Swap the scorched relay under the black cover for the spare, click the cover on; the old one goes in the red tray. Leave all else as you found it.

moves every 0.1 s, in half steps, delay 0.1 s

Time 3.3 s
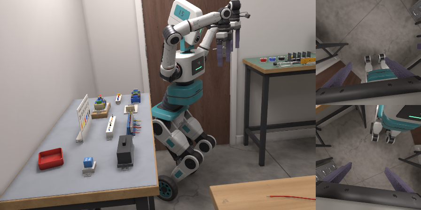C520 R589581631500600500553500585128e518535622 L621573697500600500447500415128e611527768

B521500476
B526499471
L499500498 B531499466
B536499461
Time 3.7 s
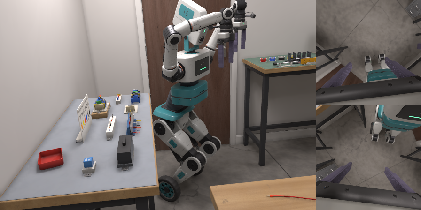C520 R590581621500600500560500580128e518535617 L628573683500600500440500420128e623527755

B540498456
R498500501 B544498451
R497500499 B547498446
B551497441
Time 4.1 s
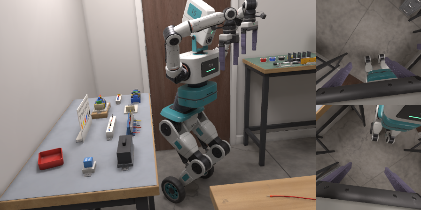C520 R589581602500600500572500570128e517535610 L636573658500600500429500430128e642527730

B555496437
B559496434
L499500498 B562496431
B564496428
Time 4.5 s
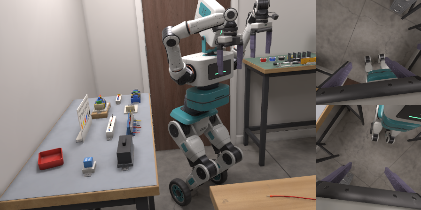C520 R583581578500600500584500554128e514535600 L640573624500600500416500445128e660527693

B566496425
B568495422
B570495420
B572495419
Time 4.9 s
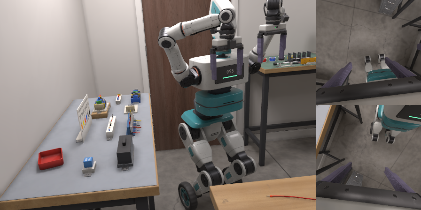C520 R571581552500600500594500533128e508535589 L636573583500600500406500467128e672527645

B573495418
B574494417
B574494416
B574494416
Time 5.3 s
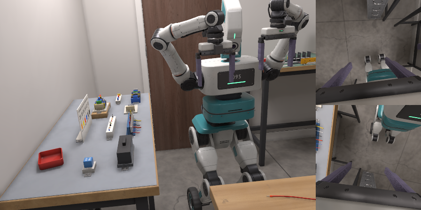C520 R551581528500600500600500508128e500535579 L622573541500600500400500491128e672527593

R498500501 B574494417
B574494418
B572495418
B571495420
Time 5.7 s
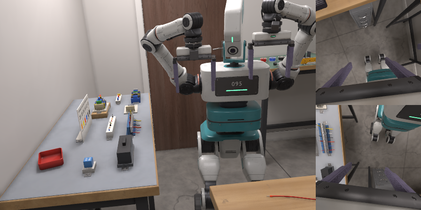C520 R525581509500600500599500483128e489535572 L598573504500600500401500517128e659527542

B569495422
B567495424
B565496426
B562496430
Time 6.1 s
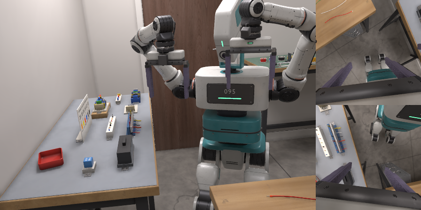C520 R498581499500600500592500461128e477535568 L568573477500600500408500539128e636527499

B559496433
B556497437
B553497441
R502500499 B549497445
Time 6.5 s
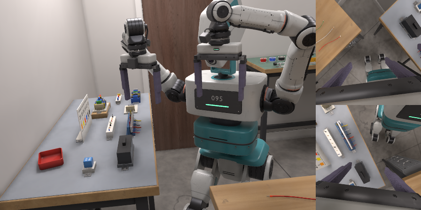C520 R474581495500600500583500444128e467535567 L538573460500600500417500556128e610527468

B545498449
B540499454
B536499459
B532499464
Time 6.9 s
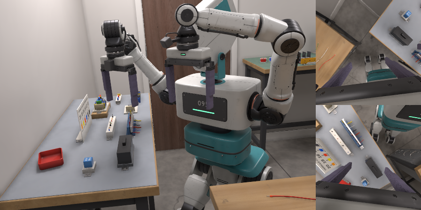C520 R457581495500600500574500433128e460535567 L515573451500600500426500567128e587527449

B527499470
L502500499 B522499475
B517500480
B512500486
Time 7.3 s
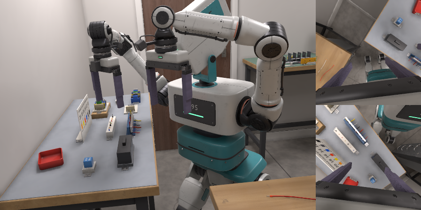C520 R447581496500600500568500427128e456535568 L502573448500600500432500573128e573527440

R501500497 B507500492
hold
hold
R489506500500510500460e489508498 L500500500500500500460
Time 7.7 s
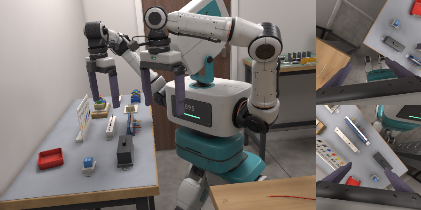C520 R445581496500600500567500426128e455535567 L499573447500600500433500574128e571527439

R478512499500520500460e480516497 L500500500500500500460
R476514498500530500460 L498500501500500500460
R482510498500536500500 L500500500
R484508497500536500460e490506497 L502500499500500500460
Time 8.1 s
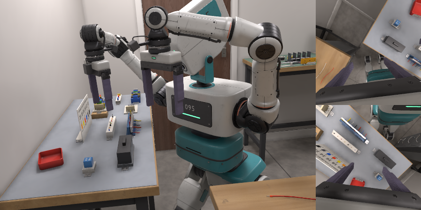C520 R441584496500600500550500414089e453537567 L499573448500600500433500574096e571528439

R484508497500536500460e487510498 L500500500500500500460
R483510500500536500460 L498500501500500500460
R485508499500536500464 L500500500500500500469
R485508499500538500500
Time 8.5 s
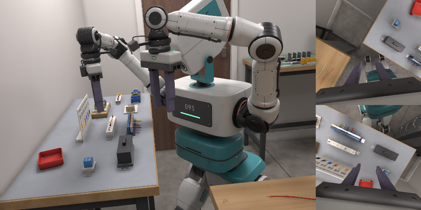C520 R437586495501600500525500403046e451538566 L499573448500600500433500574036e571527439

R484508497501538502500e491508499
R484508497501536502500
R485510499500536500500
R485508499498536501500
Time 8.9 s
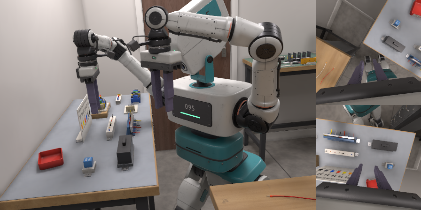C520 R434588495500600500497500400046e449539566 L499573447500600500433500574036e571527439

R485508499498536501500e496506499
R485508499500536500500e489512498
R484510497500538500500 L498502501
R484510497500538500500 L486510509500496500500
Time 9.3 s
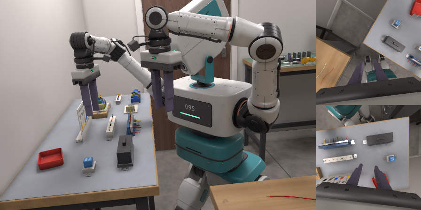C520 R431590494500600500469500405046e448541565 L499573447500600500433500574036e571527439

R485508499500536500500 L475520520500492500500
R485508499500536500500 L461528529500480500500e464506507
R485508499500536500500e490510497 L451536537500468500500e455508510
R484508497500536500500 L446538539500464500500e451504522
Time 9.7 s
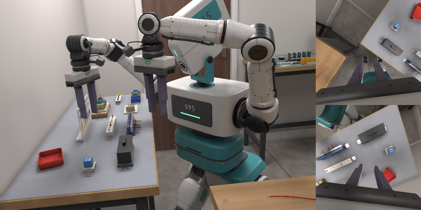C520 R427591494500600500444500417046e447542564 L491579453500600500423500563036e563528441

R483510500500536500500 L446538539500462500500e454502531
R485510499500536500500 L448538538501462502500e455504535
R484508497500538500500 L448540538501462502500e452510526
R484508497500538500500 L446538539501462502500e447516517
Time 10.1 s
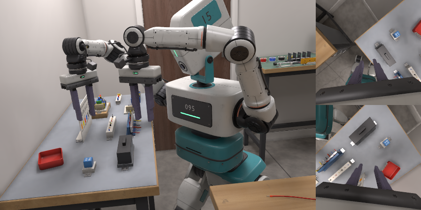C520 R424593494500600500423500436046e447542563 L480588462500600500408500539036e553530447

R485508499500536500500e487512498 L446538539501462502500
R485510499500536500500e485516499 L448538538500462500500
R483510500498536501500 L448538538500462500500e449524529
R484508497501536502500 L450536537501466502500e449530518
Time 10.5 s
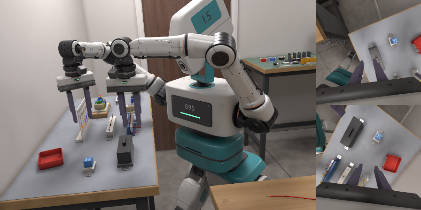C520 R420596494501600500408500460046e445544563 L468596470501600500401501511036e541534453

R484506497501536502500 L455534533501472502500
R484508497500536500500e490510497 L465526525501482502500
R483510500500536500500e487514498 L476518517
R480512499500530500500 L488508508e487510500
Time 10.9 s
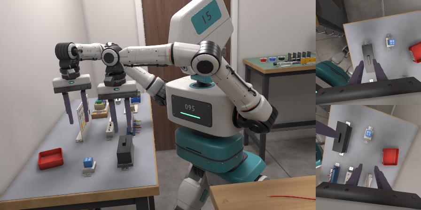C520 R417597493500600500401500487046e444545561 L460602476500600500400500496036e533539457

R480512497500520500500 L496502501500500500500e494506496
R487508498500510500500 Le499502496
hold
hold
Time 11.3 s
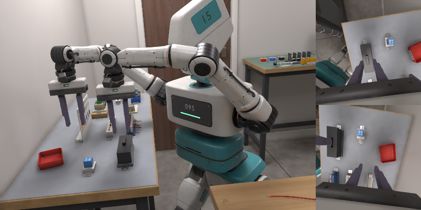C520 R414599493500600500400500496046e443546560 L460602476500600500400500496036e532540457

hold
hold
L503514501
L503528501
L504538501500498500500
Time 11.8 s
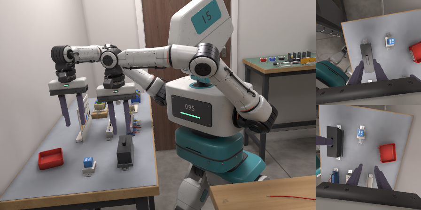C520 R414599493500600500400500496046e443546560 L460605476500600500400500496036e532540456

L505542502
L504536501
L503526501
L501514502
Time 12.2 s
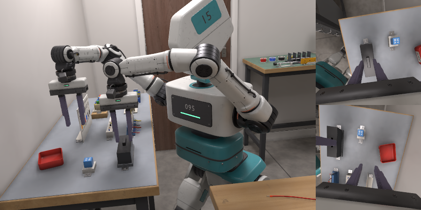C520 R414599493500600500400500496046e443546560 L461613476500600500400500495036e532540454

hold
hold
hold
L500500500500500500464
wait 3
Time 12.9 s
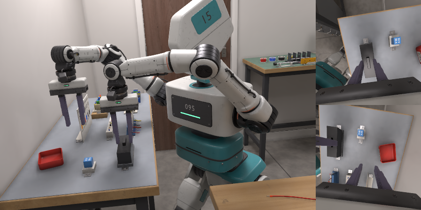C520 R414599493500600500400500496046e443546560 L461613476500600500400500495032e532541454

hold
L502500499
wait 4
L502492499
L502480499
L502462499
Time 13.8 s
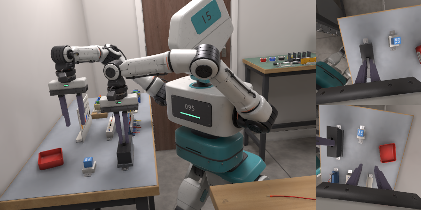C520 R414599493500600500400500496046e443546560 L461613476500600500400500495011e533540454

L502444499
L501440497e506492517
R502502499 L503434490e509490514
R515500495 L513444470503500501500e519486489
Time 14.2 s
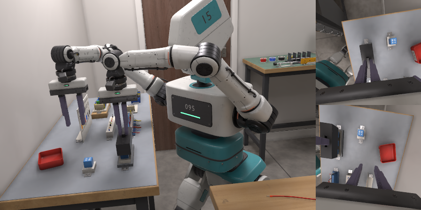C520 R414599493500600500400500496046e443546560 L461601476500600500400500495011e534539456

R532500489 L525460446505500502500e535484460
R554502479 L534478424508500504500e551486435
R573502474 L541488413510500505500e560490423
R587502469 L545494407512500504500e563496422
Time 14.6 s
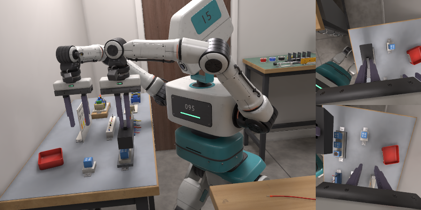C520 R423599490500600500400500496046e445543560 L467594463497600505400498495011e544536444

R594504466 L545494405512500504500e563504426
R596504466500498500500 L542494409512500504500e557510435
R596504466 L539494414510500505500e552514443
R592506467 L533496426508500504500e541514455
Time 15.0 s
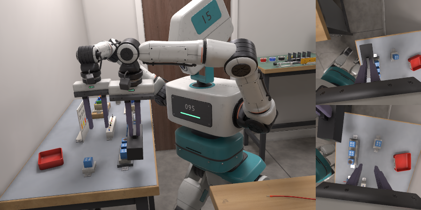C520 R443600482499600500400499495046e451539556 L477592443493599514400494495011e557537429

R583510470 L528496441505500502500
R562522478 L519498457
R540532488 L513498472
R520534495 L506498487
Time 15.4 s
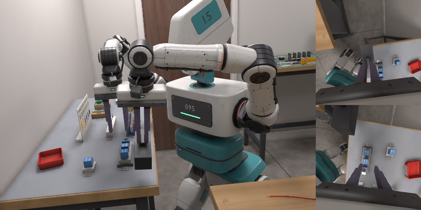C520 R459604477499600500400499495046e454536551 L482592431491598518400492495011e562539424

R508526497 L502500495500500500500
R502514499 L500500500
hold
R498500501
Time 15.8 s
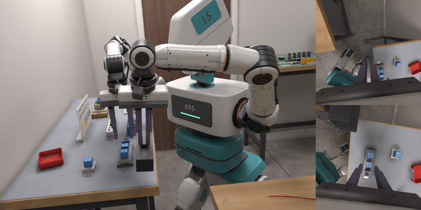C520 R461608476500600500400500495046e453537551 L483592430491598518400492495011e562540423

hold
hold
R500500500
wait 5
L497500499
hold
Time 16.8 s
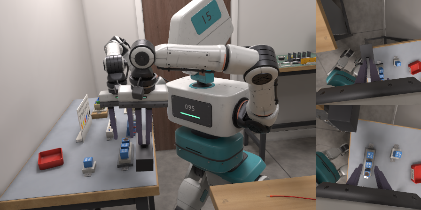C520 R461608476500600500400500495046e453537551 L482592430491598518400492495011e562540423

L500500500
hold
R501500502
R498506513
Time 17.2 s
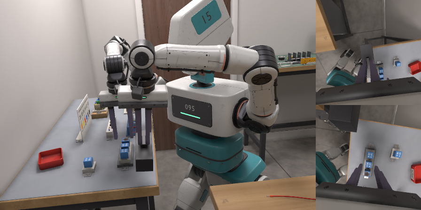C520 R461609476500600500400500495046e453537551 L482592430491598518400492495011e562540423

R497512529
R497518544e479514542
R497526550e473522548
R498538537
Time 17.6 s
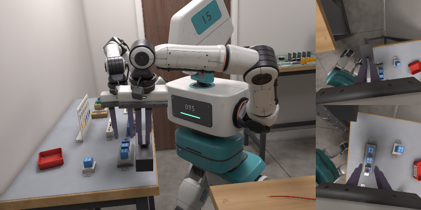C520 R460613485500600500400500495046e449540559 L482592430491598518400492495011e562540423

R500544519
R500538506
R499528503
hold
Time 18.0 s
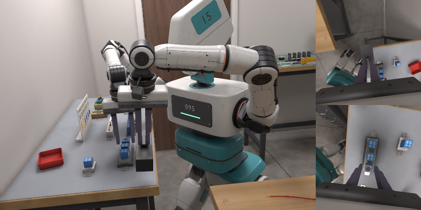C520 R460621487500600500400500495046e447542560 L482592430491598518400492495011e562540423

R500504500
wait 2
R500500500500500500460
R500500500500500500460
R500500500500500500460
R500500500500500500460
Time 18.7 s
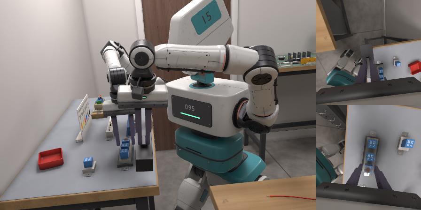C520 R460621487500600500400500495029e446543560 L482592430491598518400492495011e562540424

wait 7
R498500501
hold
hold
R498490501
R498480501
R498462501
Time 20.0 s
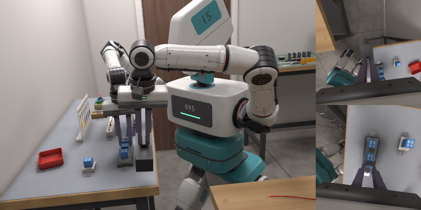C520 R460621487500600500400500495026e446543560 L482592430492598518400492495011e562540424

R496440501
R489418500497502503500
R480426499e515482507
R452450492501500502500e506494500
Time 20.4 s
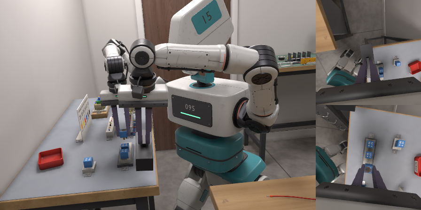C520 R458608487500600499400500496026e449540563 L482591430491598518400492495011e562539424

R428466488499498503500e494506494
R409484488498500505500e485516495
R398496488498500505500e482518492
R395500485496500506500e482520485
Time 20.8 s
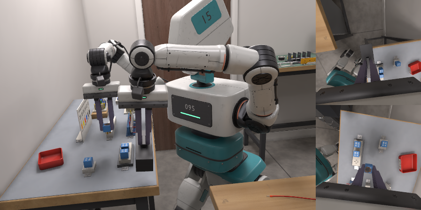C520 R439603485498600498400498496026e446543561 L482592430491598518400492495011e562540423

R397500484496500506500e483518483
R397502486496500506500
R397502484496500508500
R395504485
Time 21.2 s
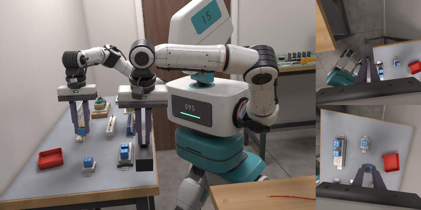C520 R416603481494600495400494496026e442547556 L482592430491598518400492495011e562539423

R397504486498500505500
R405510485496500506500
R415516488
R437526491498500505500
